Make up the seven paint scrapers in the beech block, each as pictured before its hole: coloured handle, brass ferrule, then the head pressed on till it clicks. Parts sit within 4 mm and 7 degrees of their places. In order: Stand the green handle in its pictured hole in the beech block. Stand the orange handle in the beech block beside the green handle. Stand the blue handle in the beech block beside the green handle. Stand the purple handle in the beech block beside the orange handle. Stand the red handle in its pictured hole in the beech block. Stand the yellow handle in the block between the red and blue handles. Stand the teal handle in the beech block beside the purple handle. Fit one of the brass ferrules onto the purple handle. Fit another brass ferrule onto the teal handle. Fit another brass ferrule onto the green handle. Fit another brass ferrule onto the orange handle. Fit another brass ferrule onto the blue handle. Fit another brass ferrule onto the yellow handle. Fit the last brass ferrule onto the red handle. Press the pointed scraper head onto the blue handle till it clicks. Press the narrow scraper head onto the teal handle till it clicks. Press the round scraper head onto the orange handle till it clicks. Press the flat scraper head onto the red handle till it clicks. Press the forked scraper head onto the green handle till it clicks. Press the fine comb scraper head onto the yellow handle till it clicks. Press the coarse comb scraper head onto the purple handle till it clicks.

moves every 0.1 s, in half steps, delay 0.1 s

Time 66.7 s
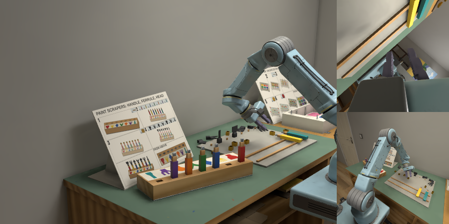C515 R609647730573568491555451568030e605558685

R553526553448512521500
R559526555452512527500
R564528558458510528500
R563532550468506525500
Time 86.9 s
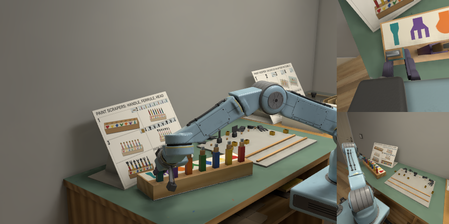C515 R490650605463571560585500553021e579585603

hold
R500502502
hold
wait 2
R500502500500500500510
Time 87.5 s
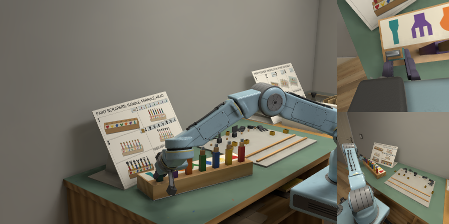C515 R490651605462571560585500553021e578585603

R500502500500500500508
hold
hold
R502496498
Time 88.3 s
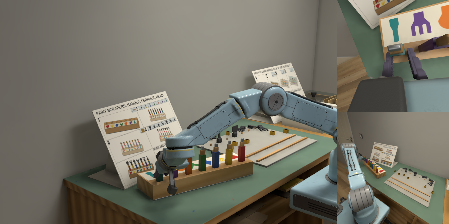C515 R491648601462571560585500553029e581583601

R529428487500500498500
R530416515497498494500
R534408543495494490500
R543422570493492489500
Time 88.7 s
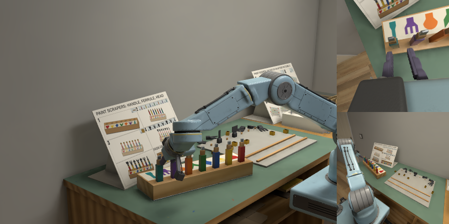C515 R498632601463573558584499554029e588568605

R553454589489492487500e542412584
R560480603489490485500e545420592
R563496609489490485500e547432588
R564502604489490485500
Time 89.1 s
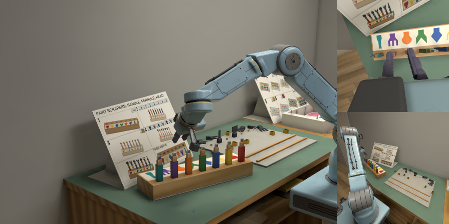C515 R510623621467580550580495560029e598550624

R564504606489490485500
R564504606489490485500
R563506609487490485500
R562504607487488485500
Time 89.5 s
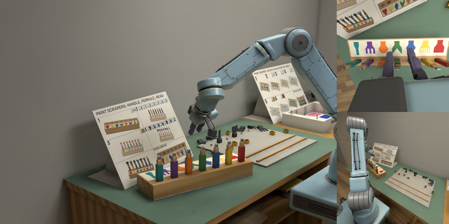C515 R524624644472587540574492567029e610540639

R564504606489488487500
R562504605489488487500
R565504608487490487500
R562504607487490487500
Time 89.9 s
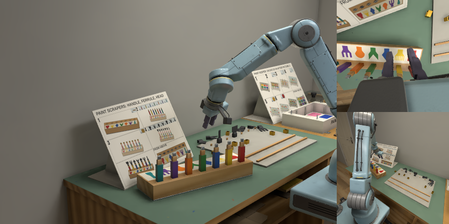C515 R538625667478593530566492574029e620536653

R562504605487488489500
R562510605487488489500
R564516606487488489500
R559536597487486489500
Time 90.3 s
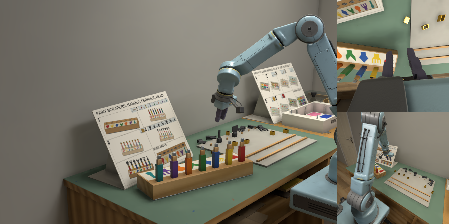C515 R552627691484597519559494580029e628535665

R550564582487486489500
R540590566487488489500e488538582
R529602548489490493500e477546578
R521598532494494497500e474546563
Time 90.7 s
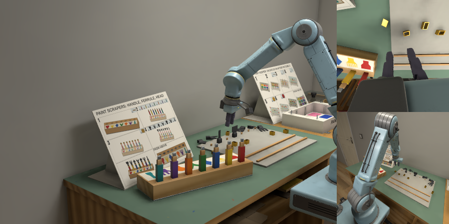C515 R563642707490599507551499586029e626543682

R514586523
R507564515500500498500
R503544506
R498522502500500500500
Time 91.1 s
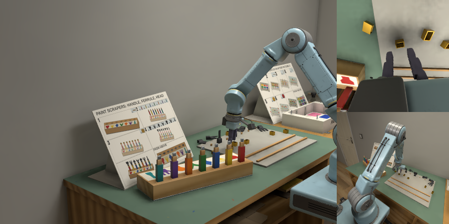C515 R565659712492600505549500587029e621550689

R500510500
hold
hold
hold
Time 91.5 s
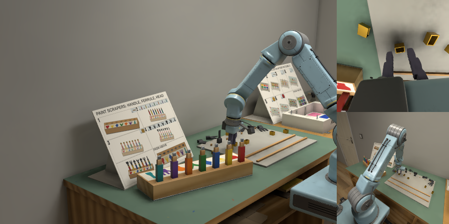C515 R565661712491600505549500587029e621551690

hold
R498512504
R497522510
R497524508
R500520504
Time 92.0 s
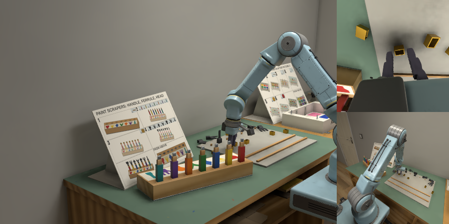C515 R565664714492600505549500587029e619553692

R500512502502500500500
R500506502
hold
hold
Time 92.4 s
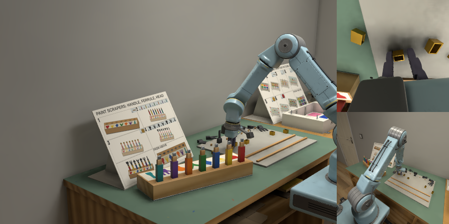C515 R565667714492599506549499587029e618554692

hold
R500500500500500500471
hold
hold
hold
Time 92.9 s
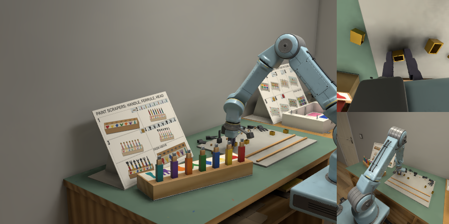C515 R565667714492599506549499587020e618554692

hold
hold
R500498498
R498482496
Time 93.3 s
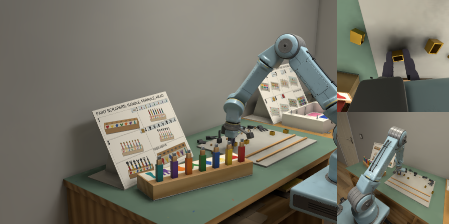C515 R565667714492599506549499587020e618554692

R493466491
R481460468500502500500
R464460443500504500500
R452464420500508498500
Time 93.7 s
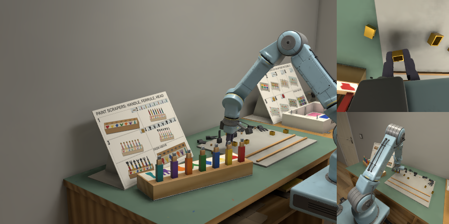C515 R561659707492599506550499586020e618549686

R445466407500512500500
R440468401500514500500
R440466399498516500500
R440468401498516500500
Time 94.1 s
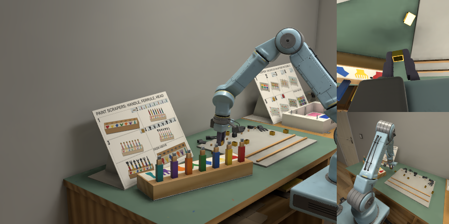C515 R548651686492600506559500581020e611546672

R440468401500516500500
R440468401500516500500e471504447
R440466399500516500500e471508449
R442468401500516500500
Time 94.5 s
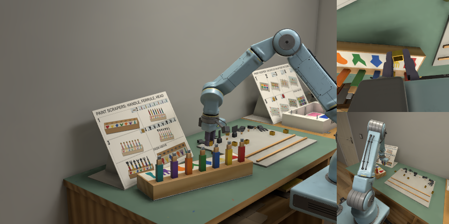C515 R535644664493600507569500573020e605547659

R440468399500516500500
R440468401500516500500
R440468401500518500500
R440468399500516502500
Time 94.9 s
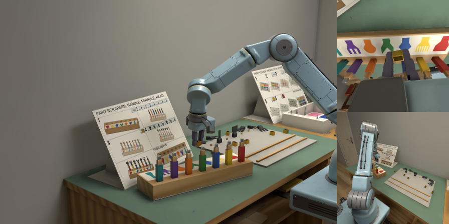C515 R521636642494600508578500563020e597551646

R440468401500516502500
R441468403498516500500
R443472407498512500500
R452478420500508502500
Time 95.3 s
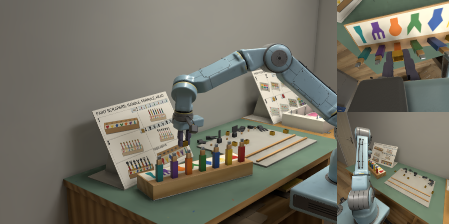C515 R508629621495600507584500554020e588559633

R464486437
R478502464500502500500
R489514485
R496512496
